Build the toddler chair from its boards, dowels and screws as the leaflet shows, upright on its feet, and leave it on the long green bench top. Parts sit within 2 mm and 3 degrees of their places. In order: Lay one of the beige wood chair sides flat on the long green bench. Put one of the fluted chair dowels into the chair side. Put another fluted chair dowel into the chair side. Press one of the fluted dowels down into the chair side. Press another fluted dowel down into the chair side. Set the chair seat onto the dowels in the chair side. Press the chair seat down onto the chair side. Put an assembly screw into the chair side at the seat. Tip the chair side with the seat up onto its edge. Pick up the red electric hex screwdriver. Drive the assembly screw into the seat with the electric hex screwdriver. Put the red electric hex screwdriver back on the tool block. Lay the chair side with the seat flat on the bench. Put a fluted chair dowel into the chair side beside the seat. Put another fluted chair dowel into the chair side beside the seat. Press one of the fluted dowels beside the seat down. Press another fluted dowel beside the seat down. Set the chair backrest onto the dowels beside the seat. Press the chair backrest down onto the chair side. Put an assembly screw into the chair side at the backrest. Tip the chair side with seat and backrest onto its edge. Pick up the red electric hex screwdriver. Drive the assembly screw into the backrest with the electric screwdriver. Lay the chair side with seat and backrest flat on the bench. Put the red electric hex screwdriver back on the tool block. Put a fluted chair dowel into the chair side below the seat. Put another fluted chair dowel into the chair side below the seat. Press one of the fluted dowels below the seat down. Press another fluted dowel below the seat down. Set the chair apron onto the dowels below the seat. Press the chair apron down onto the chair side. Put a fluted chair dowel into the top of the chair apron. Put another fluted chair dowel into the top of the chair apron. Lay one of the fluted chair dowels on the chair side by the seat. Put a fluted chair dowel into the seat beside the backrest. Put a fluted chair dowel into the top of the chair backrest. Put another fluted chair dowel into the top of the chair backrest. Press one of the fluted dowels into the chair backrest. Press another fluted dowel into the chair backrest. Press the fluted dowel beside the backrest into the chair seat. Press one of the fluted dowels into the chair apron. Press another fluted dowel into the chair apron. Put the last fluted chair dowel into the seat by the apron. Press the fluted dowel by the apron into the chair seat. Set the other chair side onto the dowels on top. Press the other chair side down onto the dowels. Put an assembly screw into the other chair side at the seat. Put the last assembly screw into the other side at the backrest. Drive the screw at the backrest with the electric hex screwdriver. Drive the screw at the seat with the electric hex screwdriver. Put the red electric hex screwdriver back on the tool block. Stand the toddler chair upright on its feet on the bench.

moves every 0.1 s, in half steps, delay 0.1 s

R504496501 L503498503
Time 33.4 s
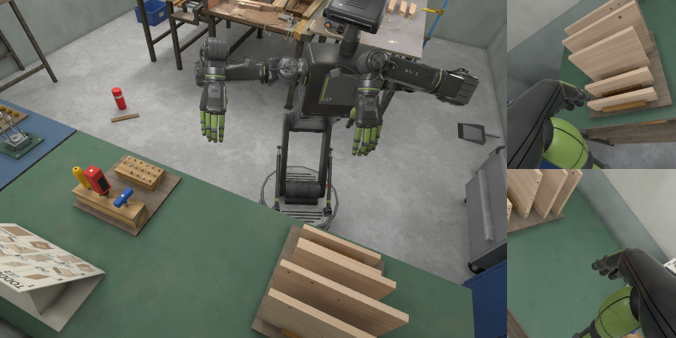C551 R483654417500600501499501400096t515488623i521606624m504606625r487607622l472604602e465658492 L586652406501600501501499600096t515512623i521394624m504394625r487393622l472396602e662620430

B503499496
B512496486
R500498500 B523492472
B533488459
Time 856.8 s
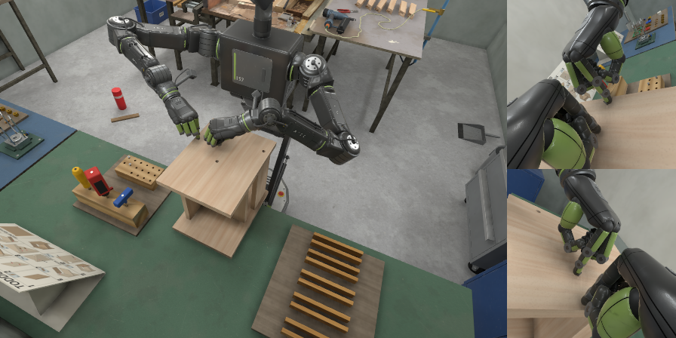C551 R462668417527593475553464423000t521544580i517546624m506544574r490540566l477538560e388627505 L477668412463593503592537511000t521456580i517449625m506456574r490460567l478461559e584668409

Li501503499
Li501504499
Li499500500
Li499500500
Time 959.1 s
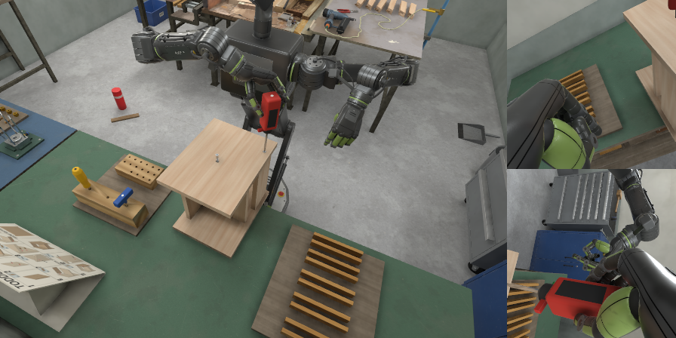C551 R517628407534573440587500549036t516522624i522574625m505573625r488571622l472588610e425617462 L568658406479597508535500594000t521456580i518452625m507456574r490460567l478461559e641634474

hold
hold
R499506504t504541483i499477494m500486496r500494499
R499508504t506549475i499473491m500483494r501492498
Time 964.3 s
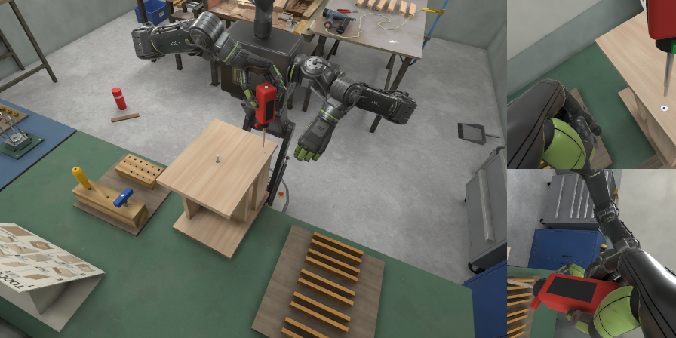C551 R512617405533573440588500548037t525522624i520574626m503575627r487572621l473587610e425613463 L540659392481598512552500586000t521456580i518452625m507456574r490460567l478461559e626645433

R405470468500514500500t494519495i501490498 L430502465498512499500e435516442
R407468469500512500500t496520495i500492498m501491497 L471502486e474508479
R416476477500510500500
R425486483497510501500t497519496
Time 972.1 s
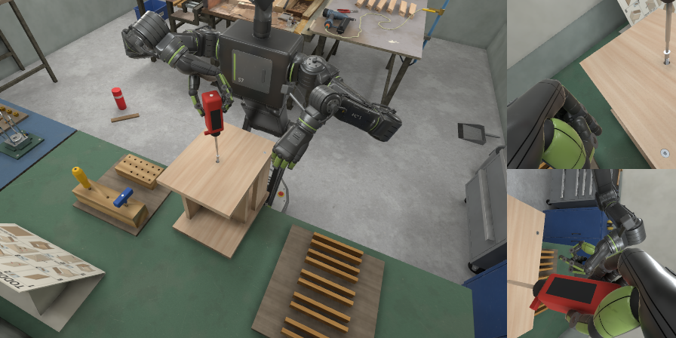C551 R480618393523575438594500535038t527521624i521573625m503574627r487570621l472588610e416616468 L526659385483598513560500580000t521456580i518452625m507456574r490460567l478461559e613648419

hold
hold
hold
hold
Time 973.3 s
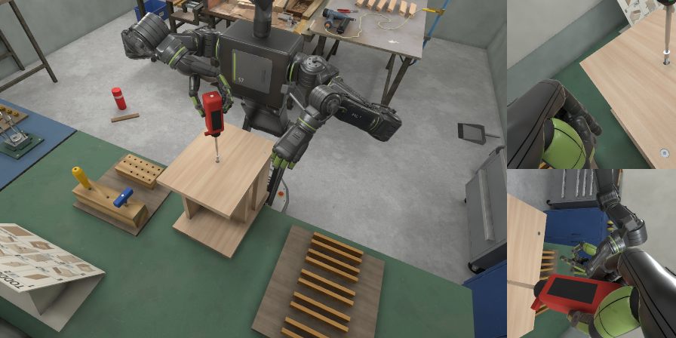C551 R480619393523575438594500535036t526523624i520573625m503574627r487570621l472587610e416617468 L526659385483598513560500580000t521456580i518452625m507456574r490460567l478461559e612648419

hold
R498514499
R498514499 L499498502
Rl501499500e497502501
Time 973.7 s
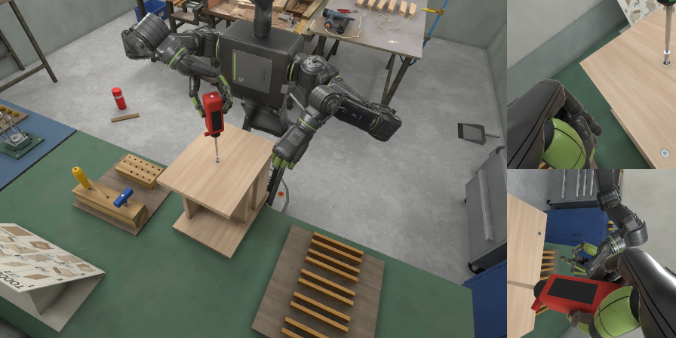C551 R480620393523575438593500536037t525522624i520573625m503574627r487570621l472585610e415617468 L526659385483598513560500580000t521456580i518452625m507456574r490460567l478461559e612648419

R500514500
hold
R498514499
R498514499
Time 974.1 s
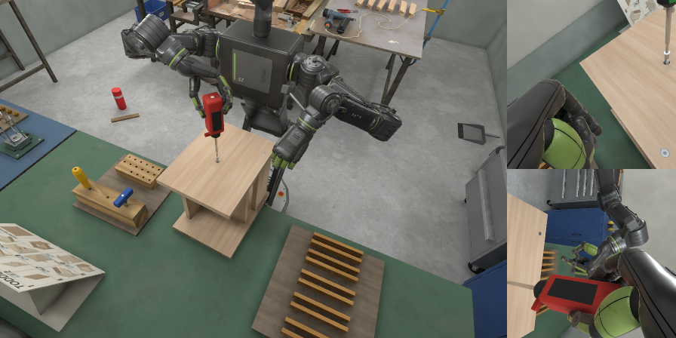C551 R480620393524575438593500536037t525522624i520573625m503575627r487570621l473585610e415617468 L526659385483598513560500580000t521456580i518452625m507456574r490460567l478461559e613648419

R497514501t503544479l500499500
hold
R500514500
R500514500
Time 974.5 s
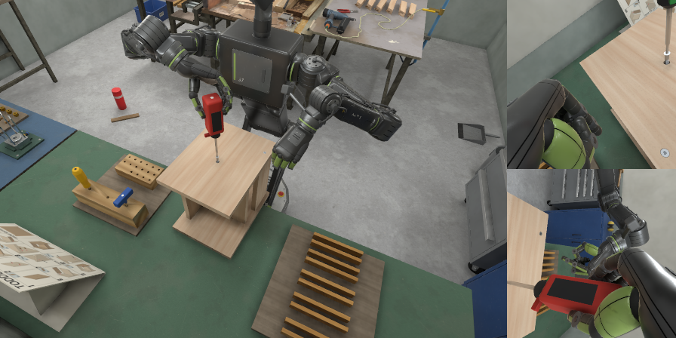C551 R480621393524575438593500536037t525522624i520573625m503575627r487570621l472584610e415617468 L526659385483598513560500580000t521456580i518452625m507456574r490460567l478461559e613648419

hold
R498512499502502501500
R498512499
R499512502
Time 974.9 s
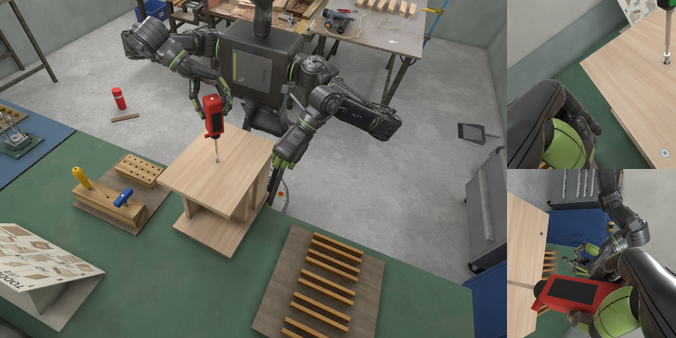C551 R480621393524575438593500536037t525522624i520573625m503575627r487570621l472584610e415618468 L526659385483598513560500580000t521456580i518452625m507456574r490460567l478461559e613648419

R499512502
Rt504545479l500499500
R497512501
hold
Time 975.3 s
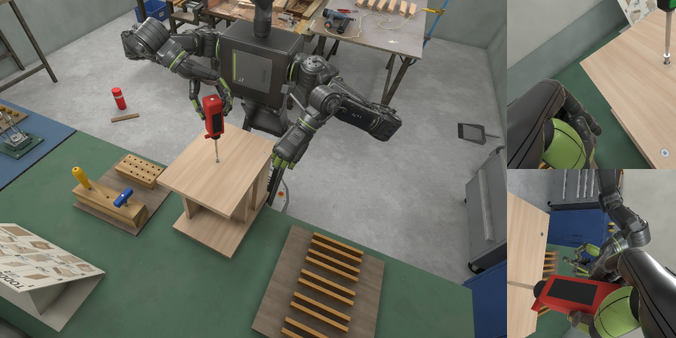C551 R480622393524575438593500537037t525522624i520573625m503575627r487570621l472583610e415618468 L526659385483598513560500580000t521456580i518452625m507456574r490460567l478461559e613648419

R500512500
R500512500
hold
Rt506545479r500495499l500499500
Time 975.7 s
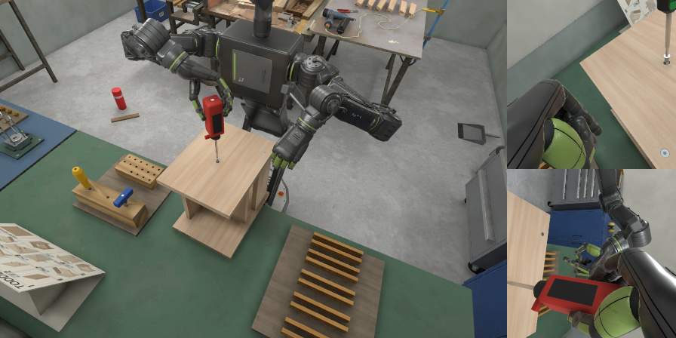C551 R480622393524575438593500537037t524522624i520573625m503575627r487570621l472583610e415618468 L526659385483598513560500580000t521456580i518452625m507456574r490460567l478461559e613648419

R497510501
R497510501
R499510502
R499510502
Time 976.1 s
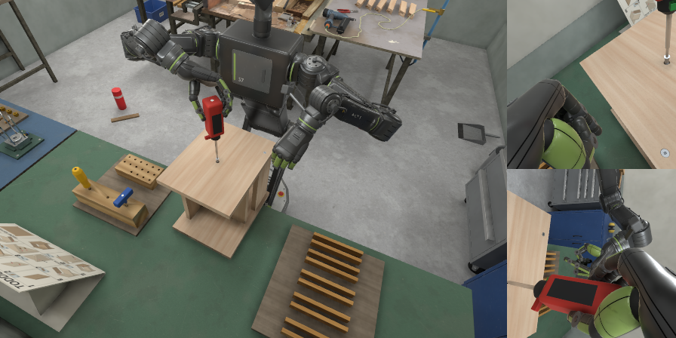C551 R480623393524575438593500537037t525522624i520573625m503575627r486570621l472582610e415619468 L526659385483598513560500580000t521456580i518452625m507456574r490460567l478461559e613648419

R500510500
R498510499
R498510499
R497510501
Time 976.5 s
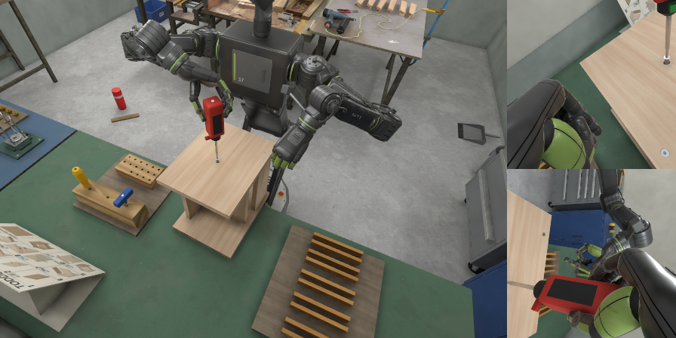C551 R480623393524575438593501537037t525522624i521573625m503575627r486570621l472582610e415619468 L526659385483598513560500580000t521456580i518452625m507456574r490460567l478461559e613648419

R497510501
R497510501
hold
R500510500
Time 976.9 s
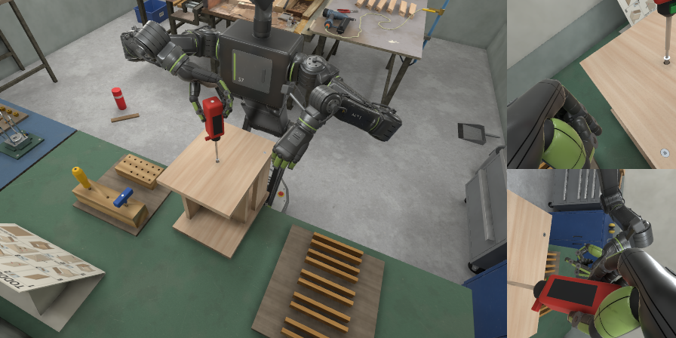C551 R480623393525575438593500537037t524522624i521573625m503575627r486570621l472582610e414619468 L526659385483598513560500580000t521456580i518452625m507456574r490460567l478461559e613648419

R500510500
R497510501
R497510501
R497510501
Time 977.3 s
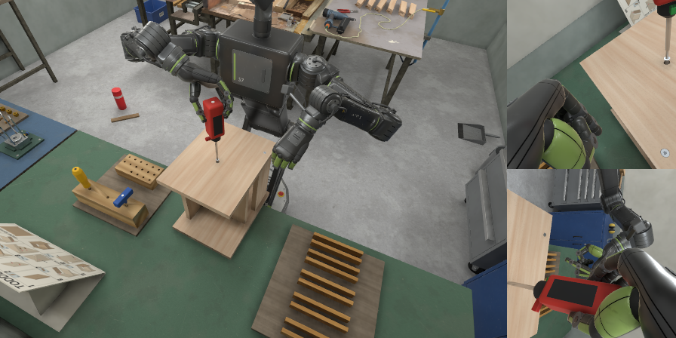C551 R480624393525575438593500537038t524521624i521573625m503575627r486570621l472582610e414619468 L526659385483598513560500580000t521456580i518452625m507456574r490460567l478461559e613648419

hold
R498510499
R498510499
hold
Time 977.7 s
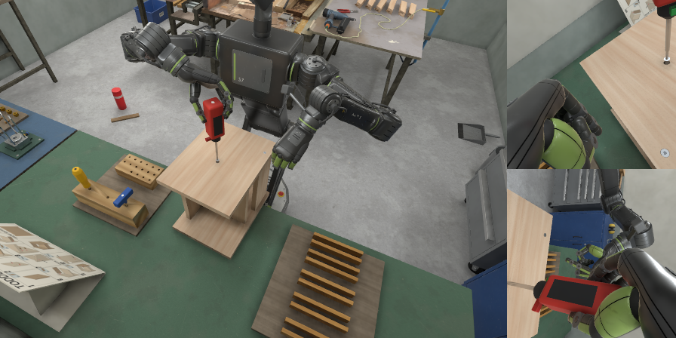C551 R480624393525575438593500538038t523521624i521573625m503575627r486570621l472582610e414620468 L526659385483598513560500580000t521456580i518452625m507456574r490460567l478461559e613648419

R497510501
hold
hold
hold
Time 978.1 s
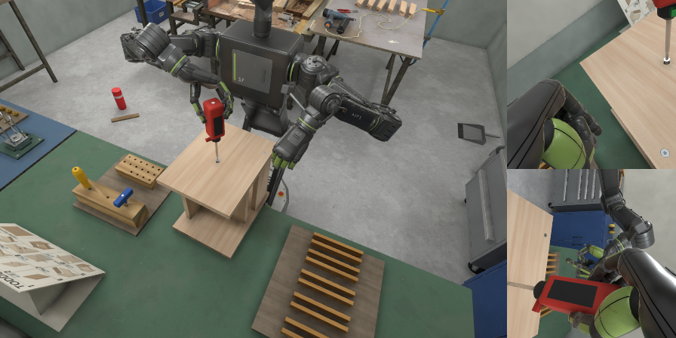C551 R480625393525575438593500538038t523521624i521573625m503576627r486570621l472582610e414620468 L526659385483598513560500580000t521456580i518452625m507456574r490460567l478461559e613648419

R498510499
hold
Rt508546478i499477494l501499500
R496510500
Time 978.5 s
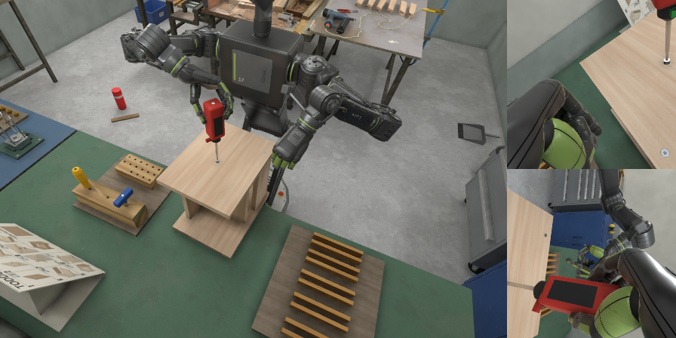C551 R481625393525575438593500538038t523521624i521573625m503576627r486570621l472582610e414620468 L526659385483598513560500580000t521456580i518452625m507456574r490460567l478461559e613648419

hold
hold
hold
hold
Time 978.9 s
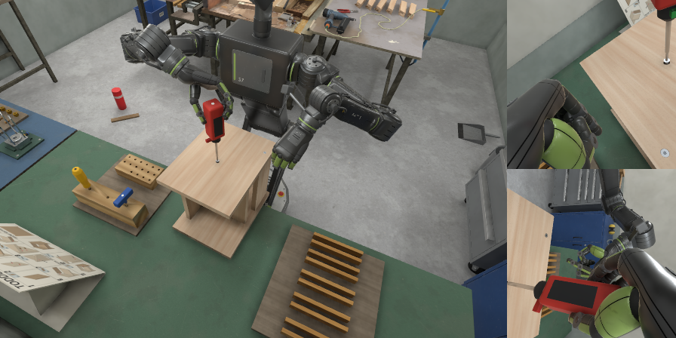C551 R480625393525575438593500538038t523521624i520573625m503576627r486569621l472581610e414621468 L526659385483598513560500580000t521456580i518452625m507456574r490460567l478461559e613648419

hold
hold
hold
hold
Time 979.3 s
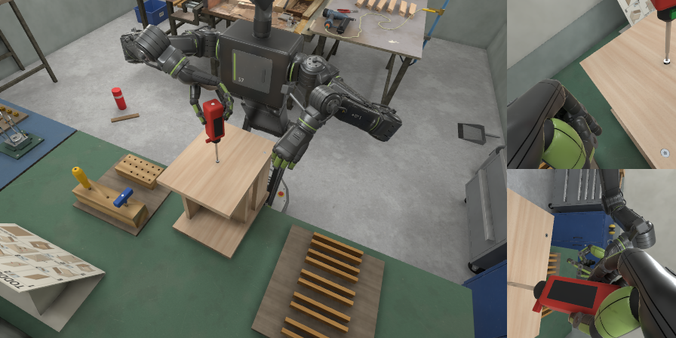C551 R480625393525575439592500538038t523521625i520573625m503576627r486569621l472581610e414621468 L526659385483598513560500580000t521456580i518452625m507456574r490460567l478461559e613648419

hold
hold
hold
hold
